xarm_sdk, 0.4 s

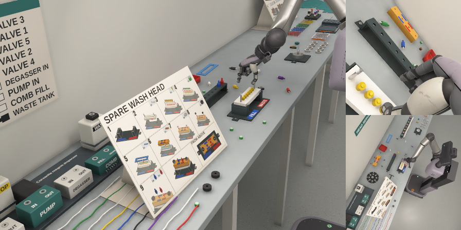R 422 35 122, 0 0 -100, 100 1 0, 27, tips 15 16 103, 13 74 108, 5 37 62, -8 33 56. Base. Camera -110 1369 711, 49 -74 -45, -85 -53 -5
arm.set_servo_cartesian([422.1, 35.0, 122.2, 179.9, 0.0, 90.7])
arm.set_gripper_position(282)
arm.move_thumb(14.5, 15.8, 102.8)
arm.move_index(12.6, 73.6, 107.6)
arm.move_middle(5.2, 36.7, 62.2)
arm.move_ring(-8.2, 33.4, 55.9)
base.move(0.0, 0.0, 0.0)

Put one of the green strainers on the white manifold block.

arm.set_servo_cartesian([421.9, 34.8, 122.2, 179.9, 0.0, 90.7])
arm.set_gripper_position(620)
arm.move_thumb(12.6, -10.2, 102.8)
arm.move_index(13.0, 89.0, 103.6)
arm.move_middle(5.1, 36.2, 62.1)
arm.move_ring(-8.4, 32.7, 56.0)
base.move(-0.1, 0.0, 0.0)
